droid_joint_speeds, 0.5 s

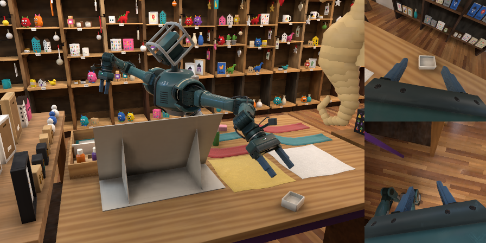R joints 118 73 -87 122 -76 98 35, 382 -294 140, 25 7 -97, 26 -97 0, 55. L joints 92 114 -83 68 -140 65 59, 108 919 97, -12 81 -57, 99 14 -2, 83. Torso joints 165. Base. Camera 791 1513 560, -45 -83 -33, -88 47 -1

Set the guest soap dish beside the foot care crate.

[0.00, 0.00, 0.00, 0.00, 0.00, 0.00, 0.00, 0.50, -0.05, -0.36, -0.23, -0.60, -0.12, -0.12, 0.38, 0.22, 0.000, 0.000, 0.000, 0.000]
